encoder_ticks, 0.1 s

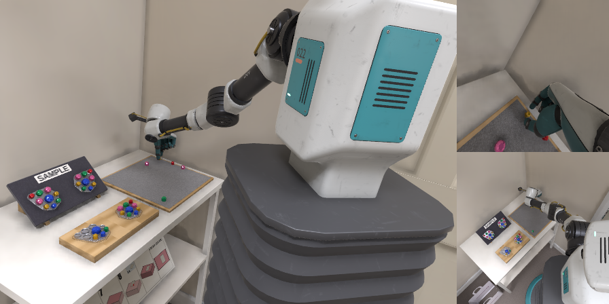R joints 9 47 36 11 -56 91, 219 -768 32, 0 0 -100, -35 -94 0, 11, tips 15 29 124, 16 65 126, 6 43 75, -10 40 67, -21 39 60. Torso joints 454. Base. Camera 316 467 591, -27 -88 -38, -96 23 15
2155,2579,2456,2173,1409,3088,11,15,29,124,16,65,126,6,43,75,-10,40,67,-21,39,60,454,0,0,2048

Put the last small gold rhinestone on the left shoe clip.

2176,2570,2420,2160,1434,3077,10,15,29,124,16,65,126,6,44,74,-10,40,66,-21,39,60,454,0,0,2048
